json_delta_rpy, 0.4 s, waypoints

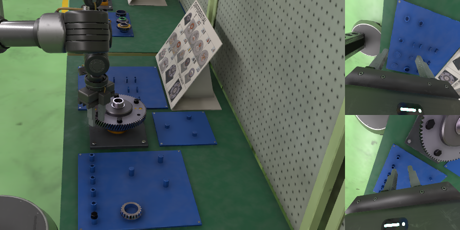R 435 -204 154, 0 0 -100, 74 67 0, 29. L 431 301 161, 0 0 -100, 100 4 0, 75. Base. Camera 396 -1419 987, 19 81 -55, 98 -17 9

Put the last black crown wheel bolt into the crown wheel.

{"right": {"position": {"x": -6.9, "y": -119.3, "z": -1.2}, "rotation": {"roll": -0.5, "pitch": 0.3, "yaw": 27.3}, "grip": 0.29}, "left": {"position": {"x": 0.1, "y": -0.7, "z": 0.0}, "rotation": {"roll": 0.1, "pitch": 0.0, "yaw": 0.0}}}
